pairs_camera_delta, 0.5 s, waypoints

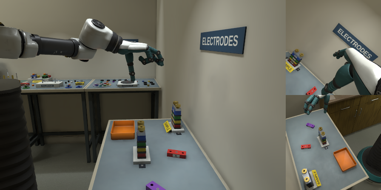R 13 -90 725, 43 82 38, 84 -51 17, 96, tips 15 -12 123, 23 106 124, 6 106 125, -9 40 66, -21 39 59. Base. Camera 432, 0 -97 -26

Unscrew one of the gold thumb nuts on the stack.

position x=+24 y=+51 z=-6 rotation rx=+2.8 ry=+5.3 rz=-0.5 thumb thumb_x=+0 thumb_y=+0 thumb_z=+0 index index_x=-1 index_y=+0 index_z=+0 middle middle_x=+0 middle_y=+0 middle_z=+0 little little_x=+0 little_y=-1 little_z=+0 | base forward=+0 left=+0 turn_left=+0.0
